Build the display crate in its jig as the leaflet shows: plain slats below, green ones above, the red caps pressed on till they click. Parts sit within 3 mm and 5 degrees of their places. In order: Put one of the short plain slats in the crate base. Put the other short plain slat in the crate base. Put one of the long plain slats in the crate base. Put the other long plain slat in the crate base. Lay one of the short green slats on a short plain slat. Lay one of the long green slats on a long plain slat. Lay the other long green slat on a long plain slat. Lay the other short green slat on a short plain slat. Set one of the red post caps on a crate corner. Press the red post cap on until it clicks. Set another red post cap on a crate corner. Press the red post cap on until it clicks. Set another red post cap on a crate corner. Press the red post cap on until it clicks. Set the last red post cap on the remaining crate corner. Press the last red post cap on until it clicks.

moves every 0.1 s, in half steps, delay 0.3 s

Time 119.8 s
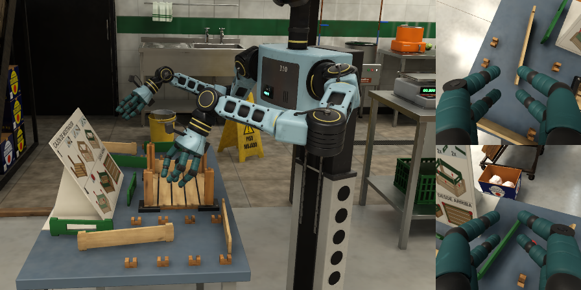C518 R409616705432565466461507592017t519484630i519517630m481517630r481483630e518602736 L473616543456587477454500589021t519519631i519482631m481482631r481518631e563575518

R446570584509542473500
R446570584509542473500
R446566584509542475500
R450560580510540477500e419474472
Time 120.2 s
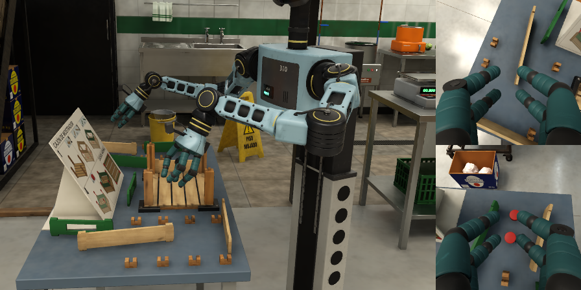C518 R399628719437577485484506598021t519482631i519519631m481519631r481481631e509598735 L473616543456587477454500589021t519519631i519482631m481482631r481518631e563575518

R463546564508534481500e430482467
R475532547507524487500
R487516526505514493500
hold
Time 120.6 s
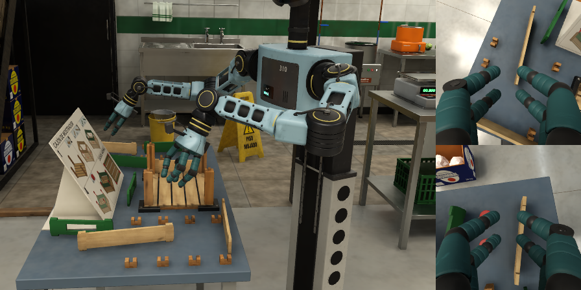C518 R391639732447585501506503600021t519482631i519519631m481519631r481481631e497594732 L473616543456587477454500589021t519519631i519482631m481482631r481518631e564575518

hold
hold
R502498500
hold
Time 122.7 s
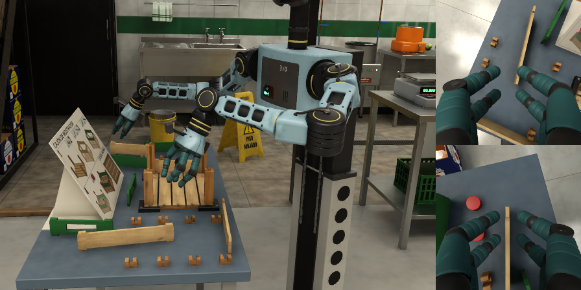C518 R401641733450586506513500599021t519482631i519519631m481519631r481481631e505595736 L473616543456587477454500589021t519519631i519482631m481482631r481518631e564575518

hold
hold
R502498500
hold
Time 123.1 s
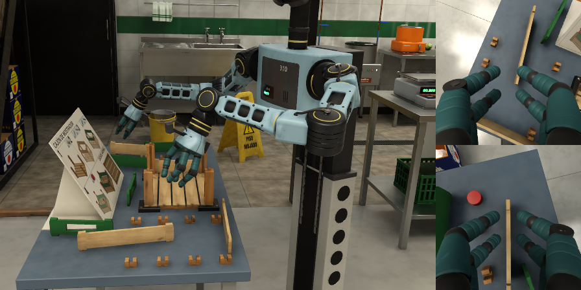C518 R404641732450586507513499599021t519482631i519519631m481519631r481481631e508596737 L473616543456587477454500589021t519519631i519482631m481482631r481518631e564575518

hold
R504496500
R506496497
R506496497
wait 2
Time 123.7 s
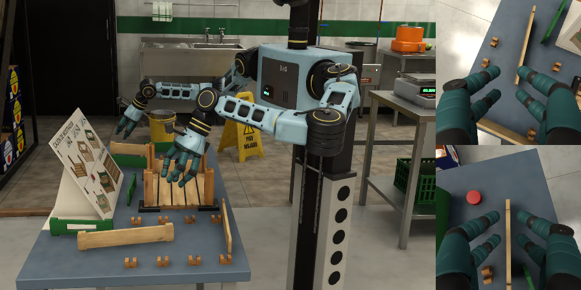C518 R404641732450587508514499599021t519482631i519519631m481519631r481481631e508596737 L473616543456587477454500589021t519519631i519482631m481482631r481518631e564575518

hold
R502514500498498500500
R500534500
R500558500e498520484
R502574500t500501500i500499500m500499500r500501500e498526480
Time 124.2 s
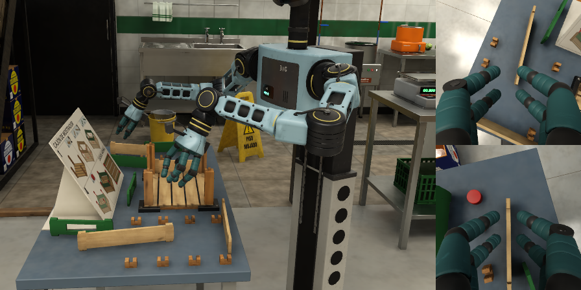C518 R405641732450587507514499599021t519482631i519519631m481519631r481481631e508596737 L473616543456587477454500589021t519519631i519482631m481482631r481518631e564575518

R502570500t500507498i500490497m500490497r500510497
R504556500t500503500i500497500m500497500r500503500
R504532498t500509497i500486495m500486495r500513495
Rt500499501i500501501m500501501r500499501
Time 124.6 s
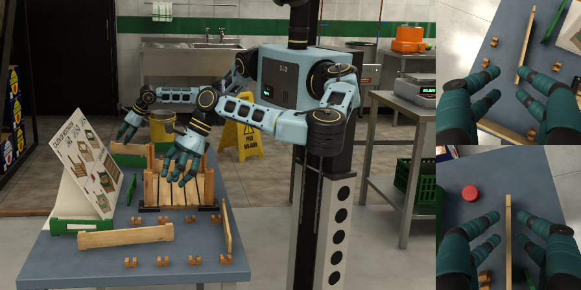C518 R404650732451587506513500599020t519482631i519518631m481518631r481482631e508599734 L473616543456587477454500589021t519519631i519482631m481482631r481518631e563575518

R504504500i500502501m500502501r500498501
Rt500502499i500497499m500497499r500503499
Rt500516492i500477488m500477488r500523488
Rt500527485i500462474m500462474r500538474
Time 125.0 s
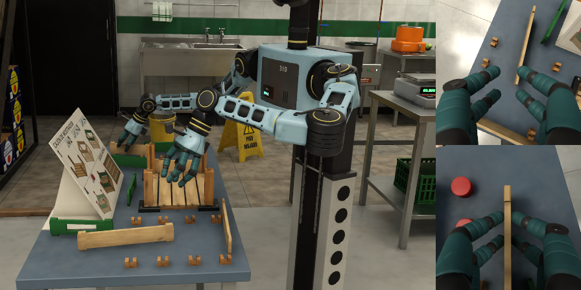C518 R404656732450587506513500599007t519487630i519511629m481511630r481488630e508600733 L473616543456587477454500589021t519519631i519482631m481482631r481518631e564575518

Rt500501500i500497499m500497499r500503499
Rt500511495i500481490m500481490r500520490
Rt500522487i500467476m500467476r500534476
Rt500526483i500462470m500462469r500539469
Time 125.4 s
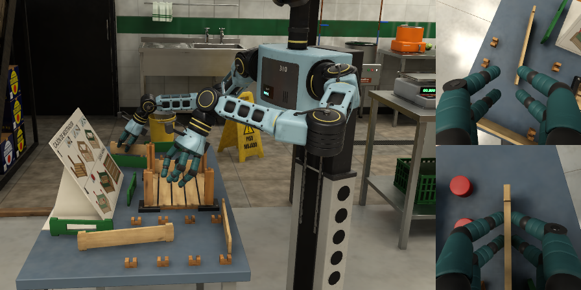C518 R404656732451587506513500599001t519490629i519508629m481509629r481491629e508601733 L473616543456587477454500589021t519519631i519482631m481482631r481518631e563575518

R502490500i500463470
R502480500t500525484
R502464498
R502448498
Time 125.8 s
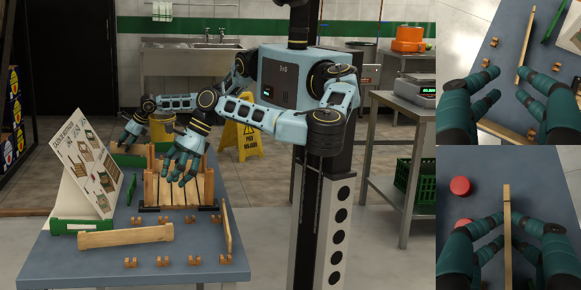C518 R404656732451587506513500599001t519491628i519508629m481509629r481491629e508600733 L473616543456587477454500589021t519519631i519482631m481482631r481518631e563575518

R502436498
R504432500
R504444500
R502458500
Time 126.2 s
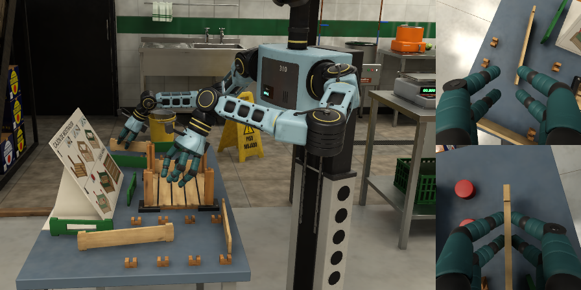C518 R404651732450587506513500599001t519491628i519508629m481509629r481491629e508598735 L473616543456587477454500589021t519519631i519482631m481482631r481518631e563575518

R502474500
hold
hold
hold
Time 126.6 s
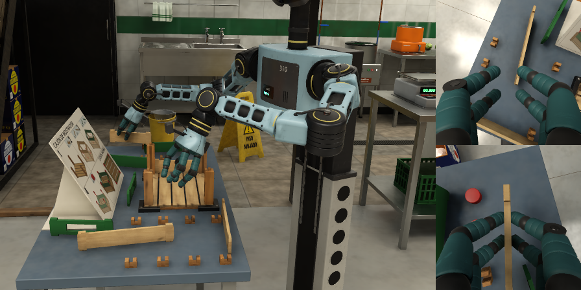C518 R404642732450587506513500599001t519491628i519508629m481509629r481491629e508596737 L473616543456587477454500589021t519519631i519482631m481482631r481518631e563575518

hold
R509490487
R515480472500498500500e506506497
R527462447e512508499
R538446422498496500500
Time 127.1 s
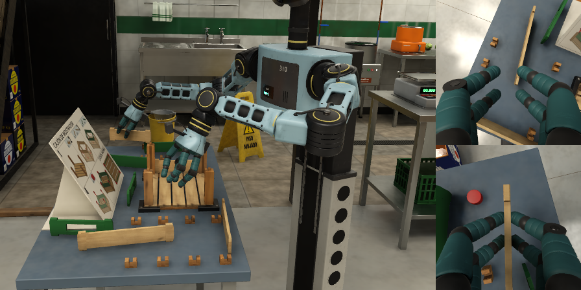C518 R404641732450587506513500599001t519491628i519508629m481509629r481491629e508596737 L473616543456587477454500589021t519519631i519482631m481482631r481518631e563575518

R546434403500494500500
R551426394500494500500
R555424390500494498500t500524485
R555424388500494498500
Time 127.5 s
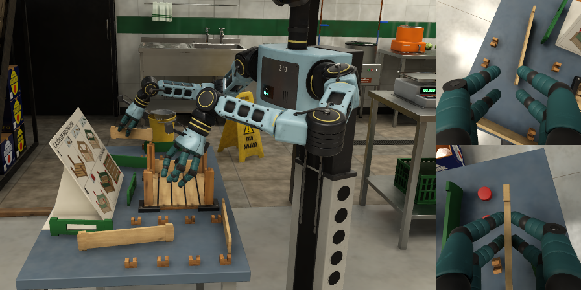C518 R408635723450587505511500599001t519491628i519508629m481509629r481491629e510597737 L473616543456587477454500589021t519519631i519482631m481482631r481518631e564575518

R554428386500494498500e474490497
R556432383500492498500
R558442381
R560454379498492498500
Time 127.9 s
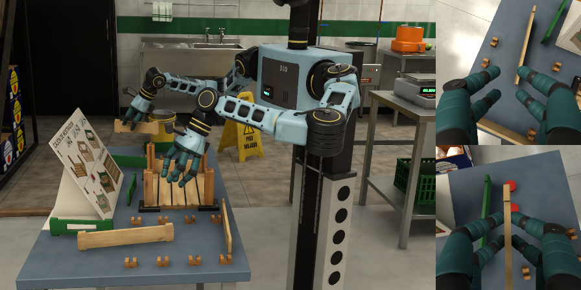C518 R417623705450587504508500600001t519491628i519508629m481509629r481491629e509595738 L473616543456587477454500589021t519519631i519482631m481482631r481518631e563575518

R561470375e446482484
R561480371498492498500e436472481
R563490369e427470472
R563496369500492498500e421476458
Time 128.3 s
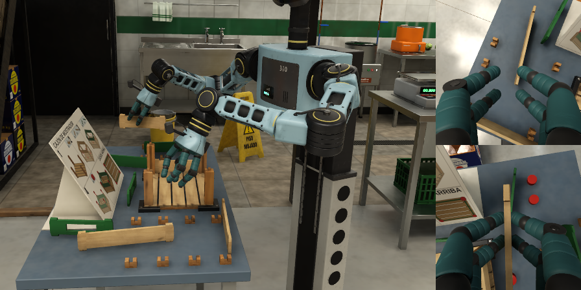C518 R426614686450587503505500600001t519491628i519508629m481509629r481491629e502592736 L473616543456587477454500589021t519519631i519482631m481482631r481518631e563575518

R565498371e421492440
R563500371500492498500e421504422
R563500369e422508408
R562502367498492500500e427506397
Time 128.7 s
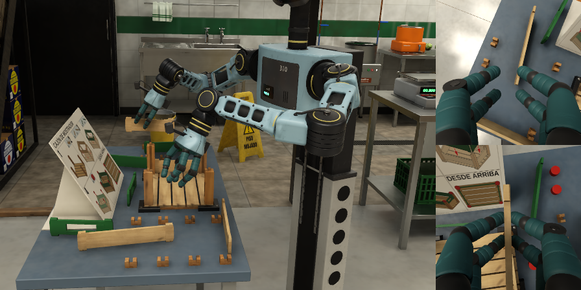C518 R436613665451587501502499600001t519491628i519508629m481509629r481491629e490589730 L473616543456587477454500589021t519519631i519482631m481482631r481518631e563575518

R564504367498492500500e432500390
R564508367500492500500e436492384
R565510369500492500500e441482378
R563510369500492498500e447472377
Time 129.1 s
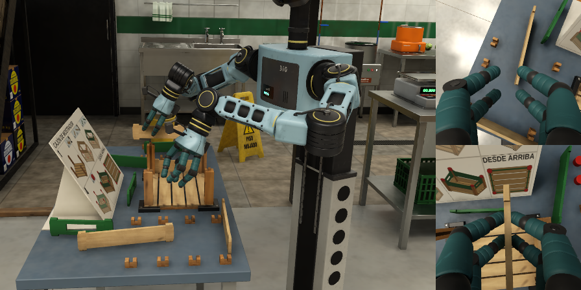C518 R446614644451587500499499600001t519491628i519508629m481509629r481491629e478591714 L473616543456587477454500589021t519519631i519482631m481482631r481518631e563575518

R563512369500492498500e456464372
R561512373e465454373
R553522396500494500500e477460396
R540528423e486466425
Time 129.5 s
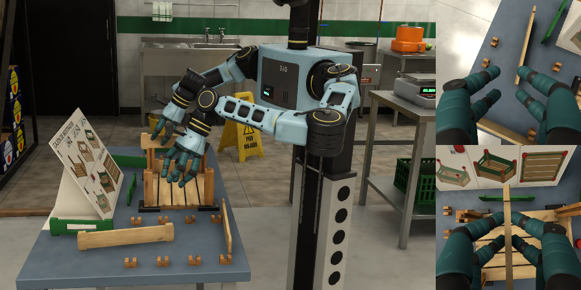C518 R456616622451587498495499600001t519491628i519508629m481509629r481491629e470587693 L473616543456587477454500589021t519519631i519482631m481482631r481518631e563575518

R523524455498496500500
Rt500524486m500462468
hold
hold
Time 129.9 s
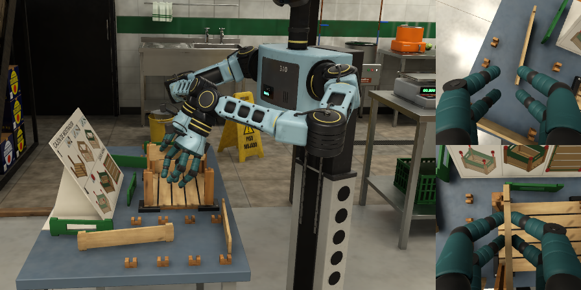C518 R464619606451587498492498600001t519491628i519508629m481509629r481491629e467582678 L473616543456587477454500589021t519519631i519482631m481482631r481518631e564575518

hold
hold
hold
hold
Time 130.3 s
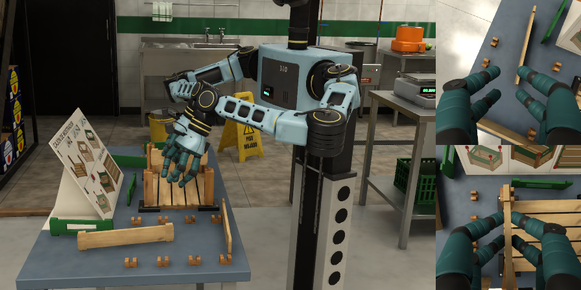C518 R465620604451587496491499600001t519491628i519508629m481509629r481491629e467581678 L473616543456587477454500589021t519519631i519482631m481482631r481518631e564575518

R500500504
hold
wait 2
R502506502502502500500
R500514502504502500500e497492494
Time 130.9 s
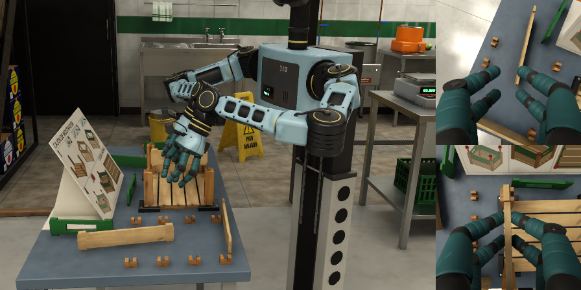C518 R465621604451587496491499600001t519491628i519508629m481509629r481491629e467581678 L473616543456587477454500589021t519519631i519482631m481482631r481518631e564575518

R500524502e497488492
R500530502504502500500e497490494
R502542502e498490496
R502552502e498492496
R500566502e502504498
